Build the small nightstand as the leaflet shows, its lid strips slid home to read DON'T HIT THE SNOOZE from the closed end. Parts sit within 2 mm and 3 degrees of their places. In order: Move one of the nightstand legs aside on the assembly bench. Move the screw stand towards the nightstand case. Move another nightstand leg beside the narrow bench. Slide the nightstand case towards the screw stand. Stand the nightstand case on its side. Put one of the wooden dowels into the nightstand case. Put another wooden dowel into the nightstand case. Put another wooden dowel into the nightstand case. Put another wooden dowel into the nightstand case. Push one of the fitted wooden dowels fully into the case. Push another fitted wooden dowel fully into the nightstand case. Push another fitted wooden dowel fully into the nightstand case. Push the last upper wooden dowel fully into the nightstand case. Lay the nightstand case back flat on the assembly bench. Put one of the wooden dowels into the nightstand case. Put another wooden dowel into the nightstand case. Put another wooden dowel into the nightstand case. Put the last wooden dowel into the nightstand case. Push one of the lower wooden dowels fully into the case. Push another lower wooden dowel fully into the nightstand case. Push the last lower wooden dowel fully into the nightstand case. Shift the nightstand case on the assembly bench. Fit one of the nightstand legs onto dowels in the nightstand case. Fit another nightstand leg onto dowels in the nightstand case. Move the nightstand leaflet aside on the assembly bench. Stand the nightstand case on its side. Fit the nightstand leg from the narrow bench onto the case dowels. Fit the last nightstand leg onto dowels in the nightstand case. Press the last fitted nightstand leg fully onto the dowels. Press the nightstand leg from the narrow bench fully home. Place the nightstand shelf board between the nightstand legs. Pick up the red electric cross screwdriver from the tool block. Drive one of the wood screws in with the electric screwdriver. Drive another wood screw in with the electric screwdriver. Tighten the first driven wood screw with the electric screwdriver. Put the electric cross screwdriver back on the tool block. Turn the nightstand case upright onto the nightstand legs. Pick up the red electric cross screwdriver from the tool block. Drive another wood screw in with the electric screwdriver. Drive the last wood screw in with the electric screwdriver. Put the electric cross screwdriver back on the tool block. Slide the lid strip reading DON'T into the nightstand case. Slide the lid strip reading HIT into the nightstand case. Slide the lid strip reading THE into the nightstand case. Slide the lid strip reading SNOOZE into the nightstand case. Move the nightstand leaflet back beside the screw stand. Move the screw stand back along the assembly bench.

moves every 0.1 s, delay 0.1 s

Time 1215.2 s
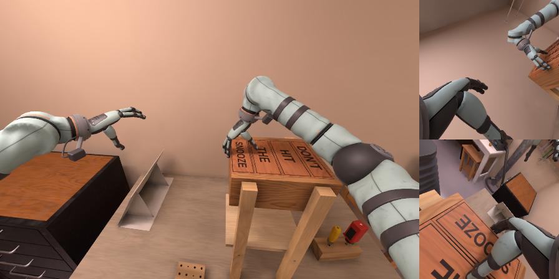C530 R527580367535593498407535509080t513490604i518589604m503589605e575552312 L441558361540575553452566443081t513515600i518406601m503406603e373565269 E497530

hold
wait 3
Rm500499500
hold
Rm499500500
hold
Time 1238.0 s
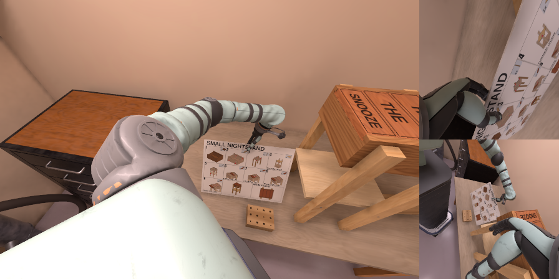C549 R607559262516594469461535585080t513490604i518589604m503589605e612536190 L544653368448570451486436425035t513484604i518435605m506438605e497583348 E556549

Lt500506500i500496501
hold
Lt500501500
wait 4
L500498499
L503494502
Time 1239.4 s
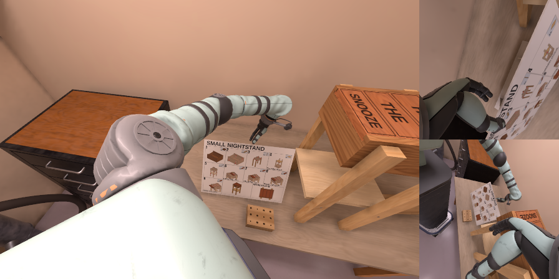C549 R607559262516593468461535585080t513490604i518589604m503589605e612536190 L552643375451572451483437424046t513490604i518431605m504431605e504577347 E556549

L517475491506499485500
L514479477506499483500
L513483464506499483500
L513487455505499483500
L513492450504499484500
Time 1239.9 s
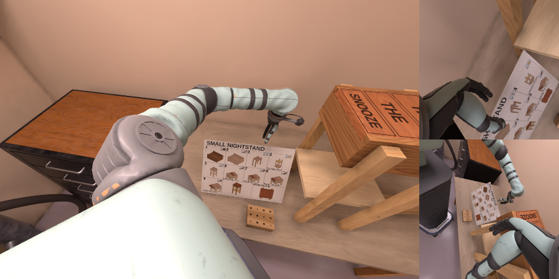C550 R607559262516593468461535585080t513490604i518589604m503589605e612536189 L561634364473587460469452418046t513490604i518431605m504431605e492575352 E556549

L512495447504499485500
L511499446504499486500
L510502447504500487500
L510505448504500487500
L510507448504499486500
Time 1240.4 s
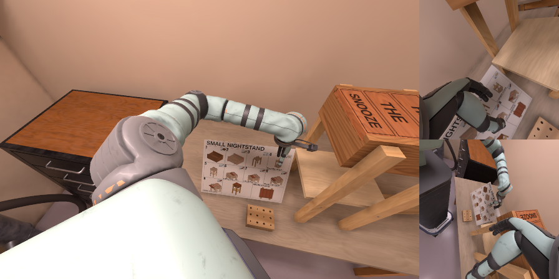C549 R607559262516594468461535585080t513490604i518589604m503589605e612536190 L569635334501595469458472414046t513490604i518431605m504431605e487582351 E556549

L509511449505499486500
L510515451505499486500
L511520456505499484500
L511523462505500484500
L509522473505500486500
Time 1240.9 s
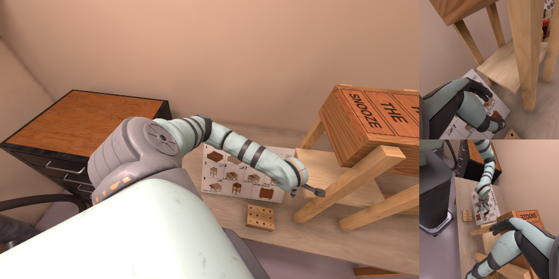C549 R607559262516594469461535585080t513490604i518589604m503589605e612536190 L575643311526594477455490411046t513490604i518431605m504431605e490595343 E556549

L506518485504500489500
L502510494502500494500
L500503499
L499500500
hold
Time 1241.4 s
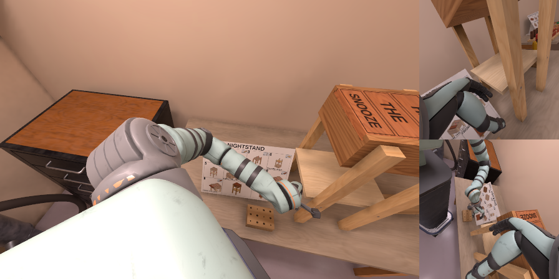C549 R607559262516594469461535585080t513490604i518589604m503589605e612536190 L578650306538591481454500411046t513490604i518431605m504431605e490603336 E556549

hold
hold
hold
L498499501
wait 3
B498499505
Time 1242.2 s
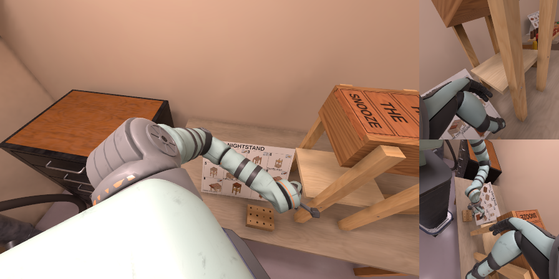C549 R607559262516594469461535585080t513490604i518589604m503589605e612536190 L578650306538591481454500411046t513490604i518431605m504431605e490603336 E556549

B494495518
B489491536
B485487550
B482484558
B481484559
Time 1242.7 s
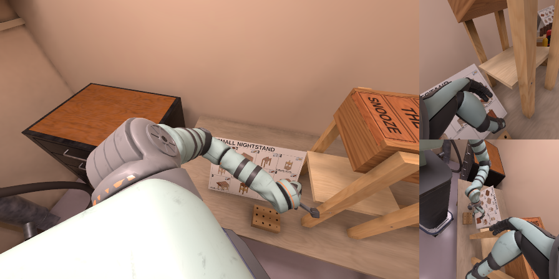C550 R607559262516593468461536585080t513490604i518589604m503589605e611536188 L577650305537591481454500411046t513490604i518431605m504431605e489603335 E556549

B483486554
B488490541
B493494523
hold
hold
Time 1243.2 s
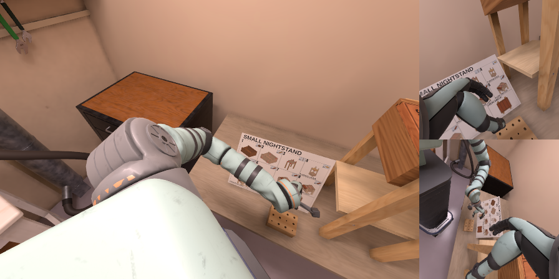C549 R608559263516594469461535585080t513490604i518589604m503589605e613536192 L578649307538591481454501411046t513490604i518431605m504431605e491603338 E556549

hold
hold
hold
hold
hold
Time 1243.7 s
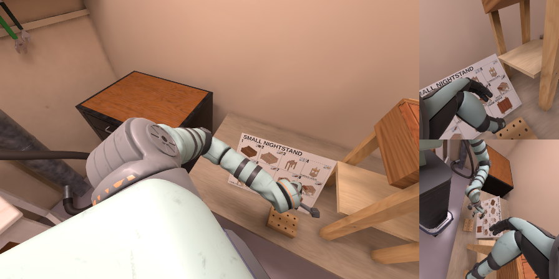C550 R607559262516593468461536585080t513490604i518589604m503589605e612536189 L577650306538591481454500411046t513490604i518431605m504431605e489603336 E556549

hold
hold
hold
R498500500 L499500500e496508495
R498505499e499500498 L498505499e488525484
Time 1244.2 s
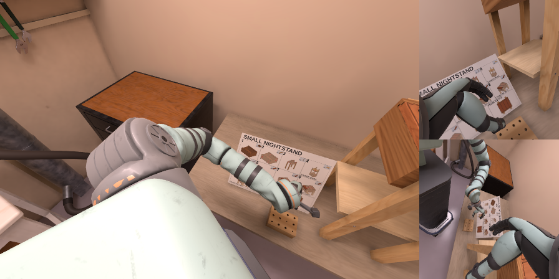C549 R607559262516594468461535585080t513490604i518589604m503589605e612536190 L578650306537591481454500411046t513490604i518431605m504431605e490603336 E556549

R498512498e499503496 L498512498e484540475
R499518498e499510497 L499518499e484547471
R499524499e500516498 L500524500e486548469
R500525500e501518498 L500525500e488544471
R500521500e501517499 L499521500e492538476
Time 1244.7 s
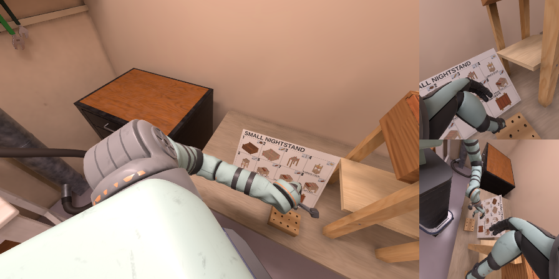C550 R607561262516593468461535585080t513490604i518589604m503589605e612533188 L577651306537591481454500411046t513490604i518431605m504431605e482616323 E556549

R499519500e501518500 L499520499e494535477
R499518500e501518500 L499519499e495533478
R499517499500500500500e501517500 L499518499e497531479
R499518499e502518500 L499518499500500500500e497531478
R498519500e502518500 L499518499e498530476
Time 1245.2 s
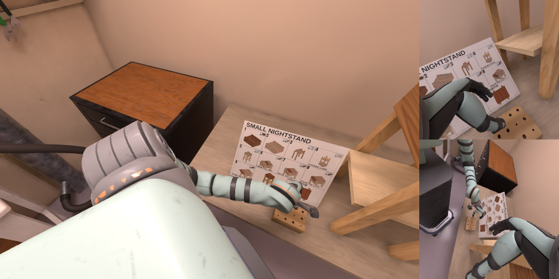C550 R605560261516593468461535585080t513490604i518589604m503589605e610531186 L575651304537591481454500411046t513490604i518431605m504431605e475625307 E556549

R498518500e502517500 L499518500e498529474
R499517499e502517500 L499518500e499529470
R499514499e502516500 L499515500e501528467
R498508499e501510500 L500508499e503523465
R498501499 L500501499e504511471
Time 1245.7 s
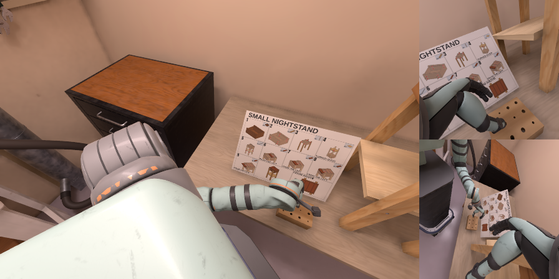C551 R602559259516594468461535585080t513490604i518589604m503589605e609528184 L572650303537591480454499411046t513490604i518431605m504431605e472627292 E556549

L499498500e502501485
hold
hold
hold
Li500499500
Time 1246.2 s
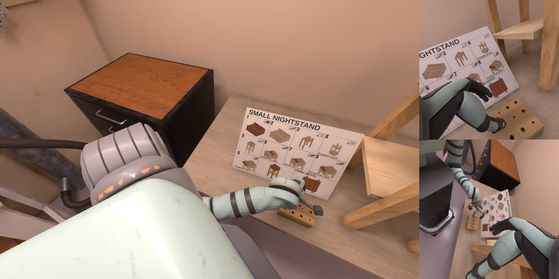C551 R602557259516594469461535585080t513490604i518589604m503589605e608526184 L572648302537591481454500411046t513490604i518431605m504431605e472628284 E556549

R499500500 Lt500507501i500491499m499496500
Lt500522498i500476495m499483498
Lt499532491i500466488m500472494
Lt499532485i500470486m500466488
Li500482489m500477490
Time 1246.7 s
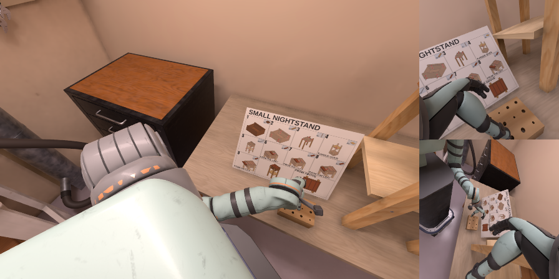C551 R602557259516594469461535585080t513490604i518589604m503589605e608526184 L572648302537591481454500411081t512510603i518408601m503415603e472628284 E556549

Lt501510492m500485491
hold
Lt501503497
L499503500500501499500t500497502i500504503m500505504
L499515501500503499500t500495504i500505504m500505504e493499523
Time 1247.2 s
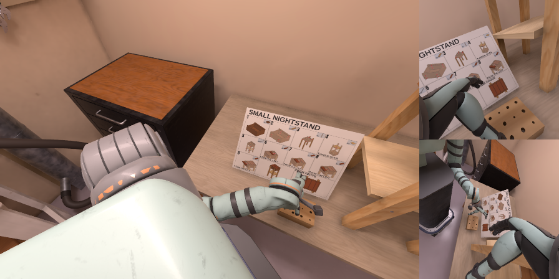C551 R602558259516594468461535585080t513490604i518589604m503589605e608526184 L572648302537591481454500411081t513530590i518390590m503389591e472628284 E556549

L499525501500503499500t500496504m500505504e492497536
L498527500500499500500t500498502i500504503m500504503e495497526
L497522498500496501500t500499501e499499511
L497511498t500498501i500502502
Li500499500
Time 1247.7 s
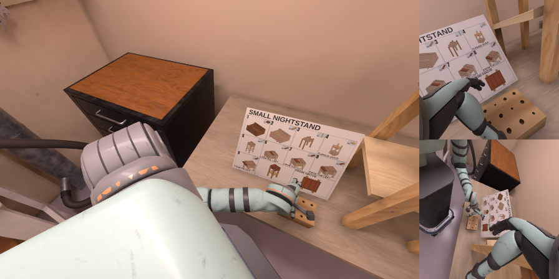C551 R602557259516593468461535585080t513490604i518589604m503589605e608526183 L571660302537591481455500411081t513526594i518397595m503397597e469627294 E556549

Lt500494503i500505502m500504501
Lt500499501i500501501m500500501
Lt500496502i500505502m500502500
Lt500504498i500498500m500498500
Lt500502499i500498499
hold
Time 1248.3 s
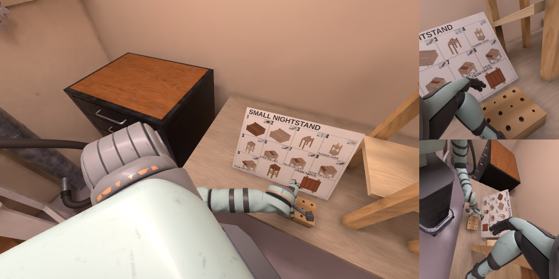C551 R602557259516594468461535585080t513490604i518589604m503589605e608526184 L571660302537591481455500411081t513524596i518398597m503397598e469627295 E556549

hold
L504511497e506497510
L509522496e511496513
L509522496e512497508
L507518496e511498507
L505514497e509498508
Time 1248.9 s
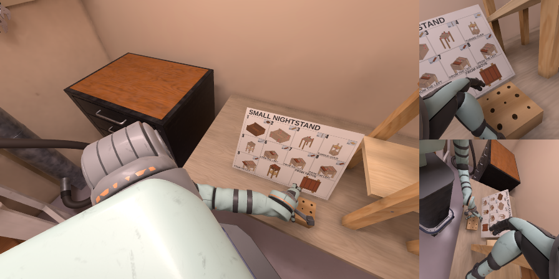C551 R602558259516594468461535585080t513490604i518589604m503589605e608526184 L574668301537591481455500411081t513523596i518398596m503397598e473626298 E556549

L504509498e508498507
L502504498e505498504
hold
hold
hold
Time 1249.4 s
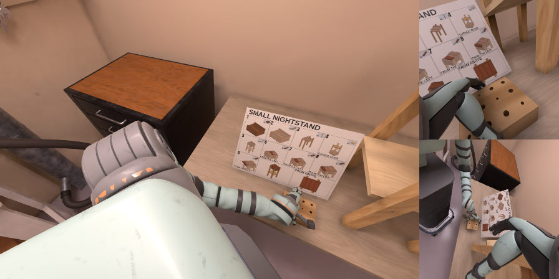C551 R601557259516594468461535585080t513490604i518589604m503589605e608526184 L576673300537591481455500411081t513523596i518398596m503397598e476625301 E556549

Lt500496503i500505504m500506504
Lt500495503
Li500507504m500506504
Li500508504m500506503
Li500507504m500506503
Lt500498501i500505503m500506503
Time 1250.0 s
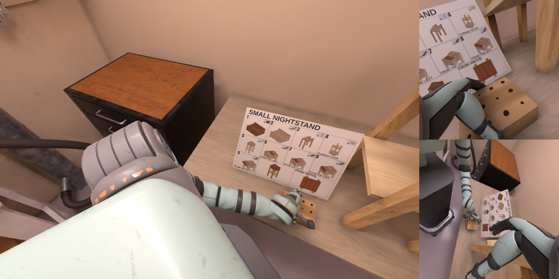C551 R602557259516594468461535585080t513490604i518589604m503589605e608526184 L576673300537591481455500411081t513518599i518406602m503405603e476625301 E556549

L499499500t500498502i500500499m500505502
Lt500497502m500505501
Lt500501499m500505500
Lm500505500
Lm500505500
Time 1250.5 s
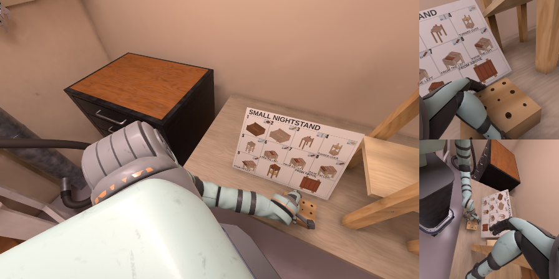C551 R602557259516594469461535585080t513490604i518589604m503589605e608526184 L576673300537591481455500411081t513518599i518407602m503414605e476625301 E556549

Lm500505500
Li500500499m500501500
Lt499493503i499508503m500502500
Lt499486505i499512504m500504501
Lt500481506i499514504m500507501
Lm500508500
Lt499484504
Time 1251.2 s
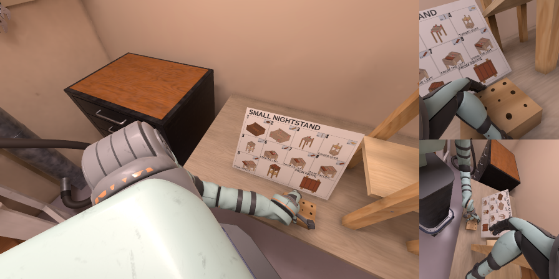C551 R602557259516594469461535585080t513490604i518589604m503589605e608526184 L576673300537591481455500411081t514515601i518410604m503416605e476625301 E556549

hold
hold
L499488500
L499477500t497486503m500509500
L500472500i500513503m501511500
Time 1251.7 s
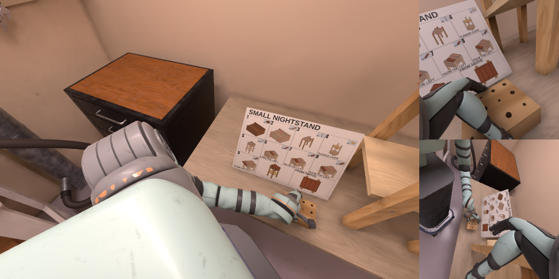C551 R602558259516594468461535585080t513490604i518589604m503589605e608526184 L576670300537591481455500411081t513513602i518412605m503415605e476625300 E556549

L499473499
L499482499
L499493500e501499504
hold
hold
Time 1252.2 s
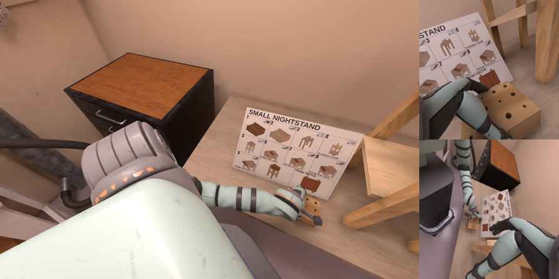C551 R601557259516594469461535585080t513490604i518589604m503589605e608526184 L576662300537591481455500411081t512512602i518413605m503415605e475625300 E556549

hold
hold
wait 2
Lt500489502i499510502
hold
hold
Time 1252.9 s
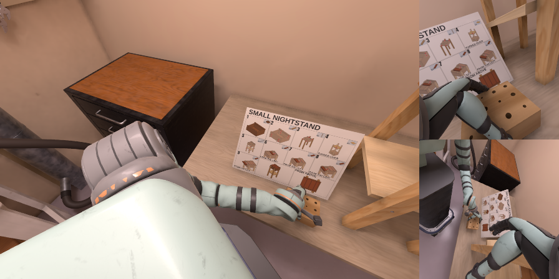C551 R601557259516594468461535585080t513490604i518589604m503589605e608526184 L576662300537591481455500411081t513512602i518413605m503415605e475625300 E556549

L499487500i499510503m500512501
L499475500
L499468499e504499501
L499466499e507496509
L499470500e507497508
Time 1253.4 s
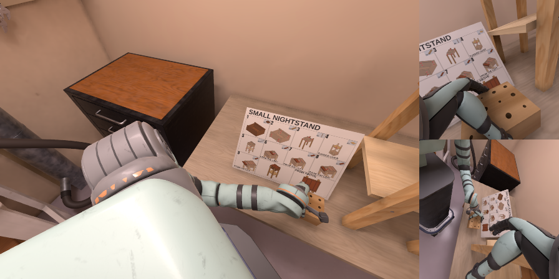C551 R601557259516594468461535585080t513490604i518589604m503589605e608526184 L576652299537591481455500411081t513512602i518413605m503415606e476625300 E556549

L499477500e506499502
L500486500
hold
hold
Lt500490502m501512500
hold
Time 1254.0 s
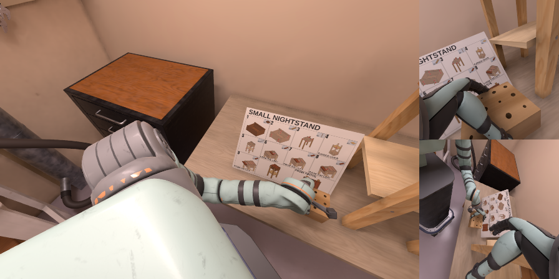C551 R601558259516594468461535585080t513490604i518589604m503589605e608526184 L576644300537591481455500411081t513512602i518413605m503415606e478624302 E556549

B501498503
B502495505
L499498499 B502496504
hold
hold
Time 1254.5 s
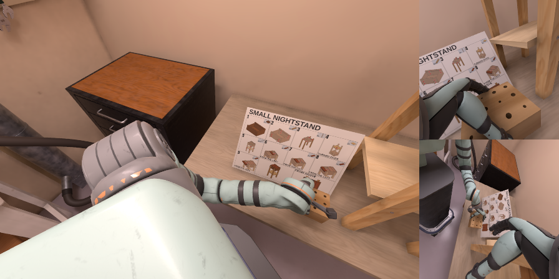C551 R601558259516594469461535585080t513490604i518589604m503589605e608526184 L576644300537591481455500411081t513513602i518413605m503415606e478624302 E556549

hold
hold
hold
Lt499491502
hold
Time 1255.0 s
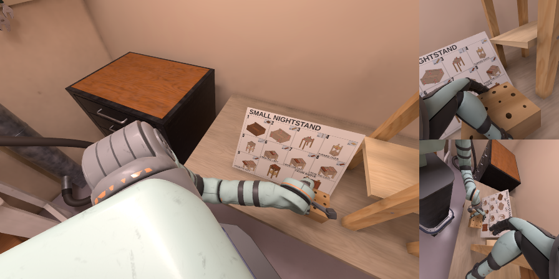C551 R601557259516593468461535585080t513490604i518589604m503589605e608526183 L576644299537591481455500411081t513513602i518413605m503415606e478624301 E556549

hold
hold
L497490516500498499500
L496483532501496499500
L493478540501496499500e499495517
